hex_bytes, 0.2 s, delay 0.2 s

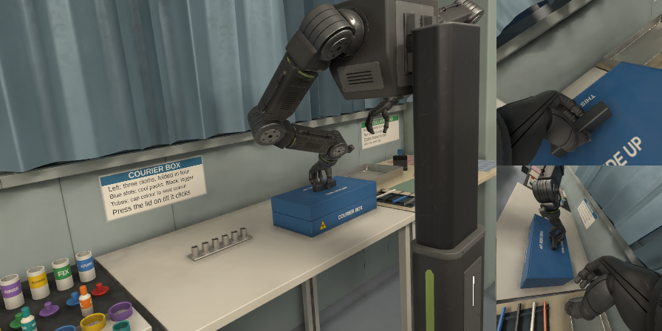R 497 186 1441, 0 100 -1, -100 0 5, 32, tips 13 17 105, 18 62 105, 4 62 105, -11 62 102, -23 63 92. L 249 349 1316, 12 98 14, 54 5 -84, 16, tips 13 -24 104, 21 -53 106, 3 -52 105, -11 -52 102, -23 -51 91. Base. Camera 473, -2 19 98, 99 10 0

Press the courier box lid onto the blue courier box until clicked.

8037FB7FF80080080099480080080080080080080080080080080080080080080080A80A813800800800FC38008008007FF7F9800800800800800800800800800800800800800
